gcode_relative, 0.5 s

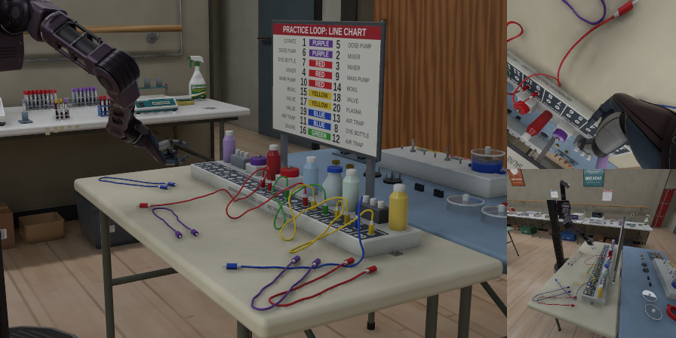R 370 -422 132, 79 -61 4, 4 -1 -100, 14, tips 13 21 105, 12 58 105, 5 37 62, -8 34 55, -18 33 50. Base. Camera -1205 -1591 526, 84 50 -22, 51 -86 0

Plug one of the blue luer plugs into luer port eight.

G91 G1 X13.8 Y35.7 Z-11.0 A24.2 B-15.3 C-17.8 S13.5
